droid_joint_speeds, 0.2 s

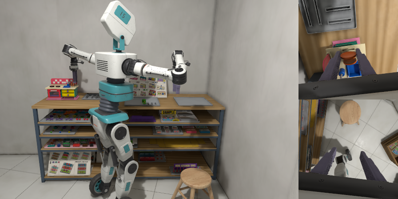R joints 71 72 -51 123 -83 111 -101, 352 -328 240, 0 0 -100, -48 -88 0, 70. L joints 65 136 -90 79 -69 77 -93, -7 734 179, 0 0 -100, -55 -83 0, 44. Torso joints 388. Base. Camera -737 -1365 565, 61 75 -26, 78 -62 2

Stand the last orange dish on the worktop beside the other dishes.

[0.00, 0.00, 0.00, 0.00, 0.00, 0.00, 0.00, 0.45, 0.08, -0.05, -0.19, 0.03, -0.04, -0.16, 0.01, 0.73, 0.000, 0.000, 0.000, 0.00]
